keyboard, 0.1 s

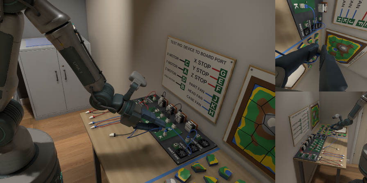R 110 448 545, 88 48 1, 48 -88 -2, 9. Base. Camera 628, 2 49 87, 100 -5 0

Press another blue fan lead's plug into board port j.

> f1 w2 k4 q3 j1 x9
